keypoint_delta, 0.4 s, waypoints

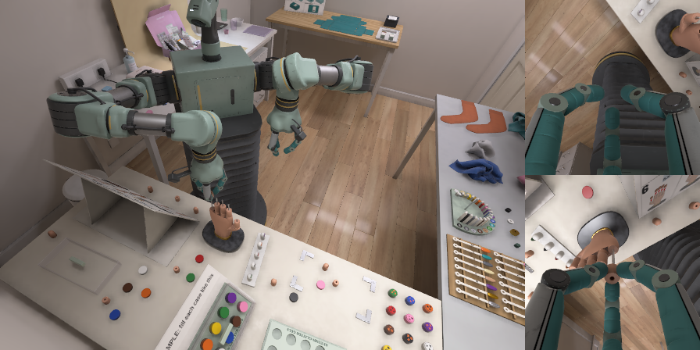R -121 609 485, 0 100 0, -6 0 100, 13, tips 0 -15 146, 12 7 146, -13 7 146. L 83 522 596, 0 100 0, -59 0 -81, 23, tips 0 20 146, 17 -10 146, -17 -10 146. Base. Camera 844, 4 73 68, 100 -6 0

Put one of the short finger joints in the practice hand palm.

R500507504499499509501500484t500508496i491495495m510493494 L500500500503500503498500496t500500500i500501500m500500500 B500500500
